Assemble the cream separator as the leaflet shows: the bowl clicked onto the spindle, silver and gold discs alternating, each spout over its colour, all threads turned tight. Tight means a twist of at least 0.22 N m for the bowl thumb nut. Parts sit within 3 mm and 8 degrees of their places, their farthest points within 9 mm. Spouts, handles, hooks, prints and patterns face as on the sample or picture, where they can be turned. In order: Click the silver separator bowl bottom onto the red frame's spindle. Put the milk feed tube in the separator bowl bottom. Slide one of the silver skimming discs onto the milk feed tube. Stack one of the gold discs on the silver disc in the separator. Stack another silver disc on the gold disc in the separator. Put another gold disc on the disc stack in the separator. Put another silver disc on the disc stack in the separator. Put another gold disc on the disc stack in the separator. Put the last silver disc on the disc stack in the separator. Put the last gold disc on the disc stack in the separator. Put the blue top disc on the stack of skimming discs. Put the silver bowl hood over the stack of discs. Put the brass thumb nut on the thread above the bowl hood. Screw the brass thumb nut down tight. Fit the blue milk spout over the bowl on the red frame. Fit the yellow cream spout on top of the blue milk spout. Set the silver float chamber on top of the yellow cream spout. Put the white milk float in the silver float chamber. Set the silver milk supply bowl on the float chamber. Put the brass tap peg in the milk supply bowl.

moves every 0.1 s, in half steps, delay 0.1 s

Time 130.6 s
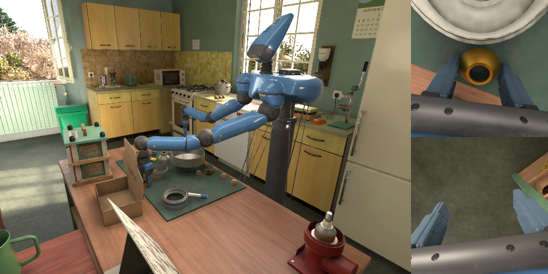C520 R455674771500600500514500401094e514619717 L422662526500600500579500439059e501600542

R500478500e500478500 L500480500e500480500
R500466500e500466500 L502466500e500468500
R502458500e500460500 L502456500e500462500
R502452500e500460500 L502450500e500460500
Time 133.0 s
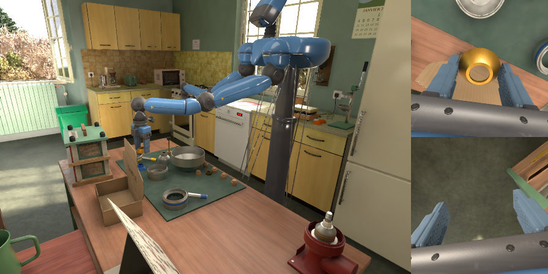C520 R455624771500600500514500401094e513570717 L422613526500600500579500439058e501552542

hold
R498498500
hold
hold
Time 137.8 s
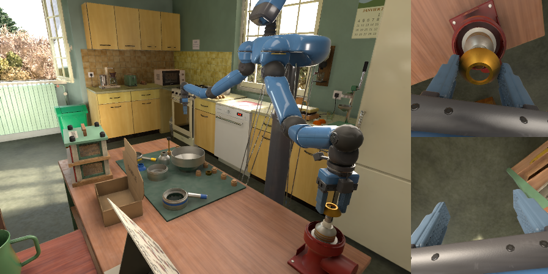C520 R455624771500600500514500401094e513569717 L596608404500600500600500507058e590566482

L500510500
L500520500
L500532500
L500544500
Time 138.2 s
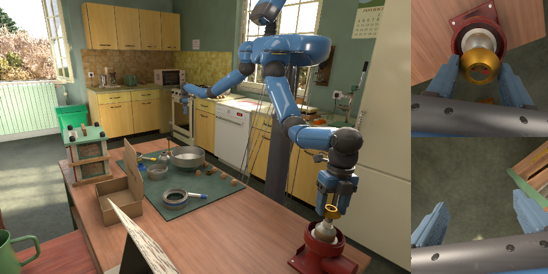C520 R455624771500600500514500401094e513569717 L596611404500600500600500507058e590567482

L500550500
L500548500
L500538500
L500526500500500500510
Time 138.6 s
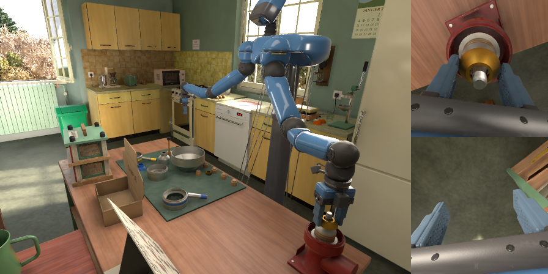C520 R455624771500600500514500401094e513569717 L596622404500600500600500507058e589568483

L500514500
hold
hold
hold
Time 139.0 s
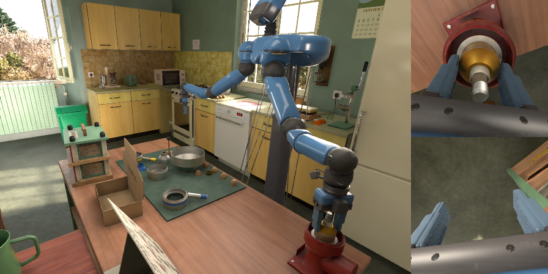C520 R455624771500600500514500401094e513569717 L596624404500600500600500507061e589568483

hold
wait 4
L500498502
hold
hold
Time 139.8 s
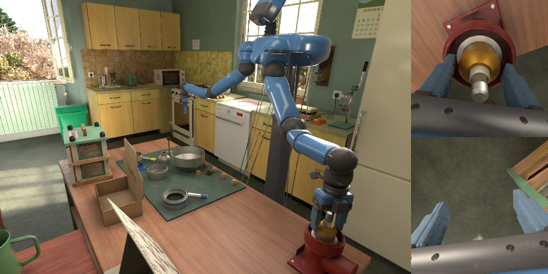C520 R455624771500600500514500401094e513569717 L596624404500600500600500507068e589568484

hold
L500476500
L498450502
L489428509
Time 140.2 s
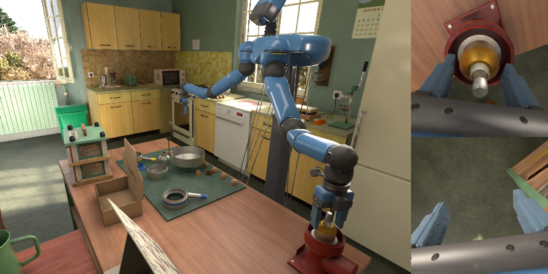C520 R455624771500600500514500401094e513569717 L595619404500600500600500507068e589568483

L480422516498502502482
L467440524492504501500
L454468532486504500500
L436498540484506500500
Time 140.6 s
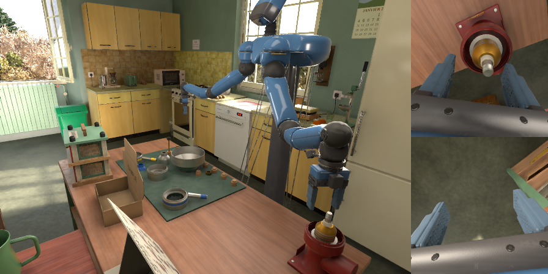C520 R455624771500600500514500401094e514569717 L588606409500600493600500505068e586575488

L425520549486508500500
L422532555490508501500
L422538555496508501500
L424540555500510502500
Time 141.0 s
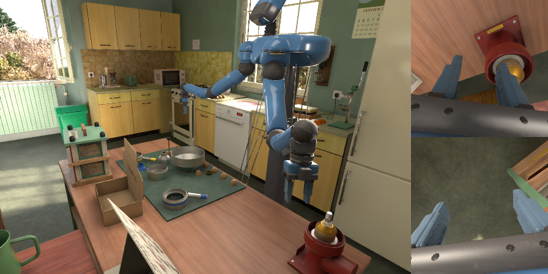C520 R455624771500600500514500401094e514569717 L571612421499599485600501499050e578588501

L424540557504512502500
L424540557506512501500
L424540555506512499500
L424538557508512499500
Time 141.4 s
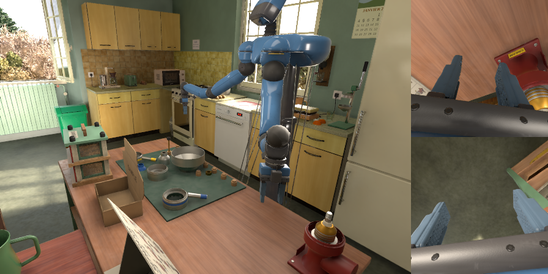C520 R455624771500600500514500401094e513569717 L554621433498599488599501490050e572594511

L426538559508512499500
L426538557510510499500
L426538557510508499500
L426540557510508497500
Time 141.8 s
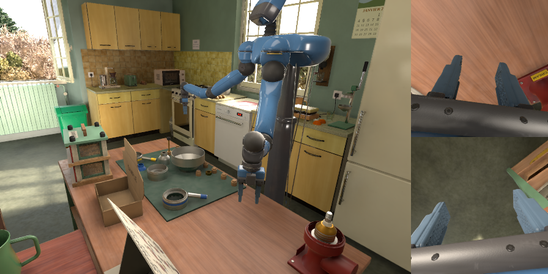C520 R455624771500600500514500401094e513569717 L539628445498600495599501483050e568597517

L428538555508508497500
L438532547504506499500
L453524536502504500500
L475514521
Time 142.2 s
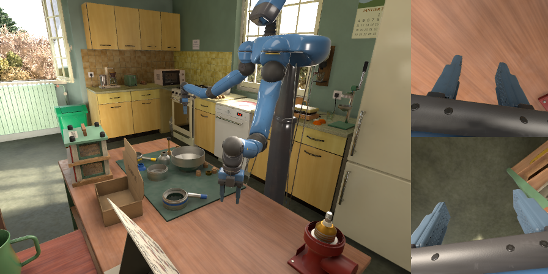C520 R455624771500600500514500401094e513569717 L523637457500600500597500478050e563599523

hold
L500498500
hold
hold
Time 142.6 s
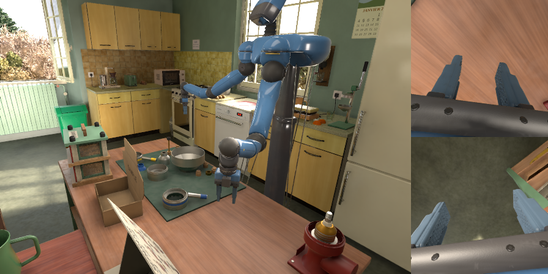C520 R455624771500600500514500401094e513569717 L522637458500600500597500478050e562599524

hold
B501498500
B505491500
B511480501
B517469501
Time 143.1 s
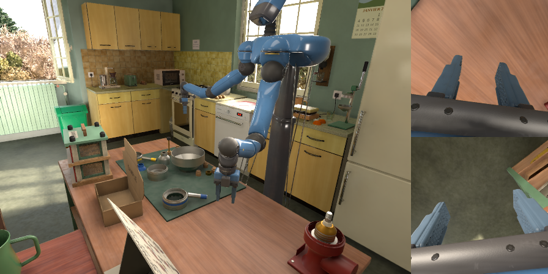C520 R454623773500600500514500401094e512569718 L521637459499600500597501478050e561599525

B522460501
B526454501
B529449502
B530446502
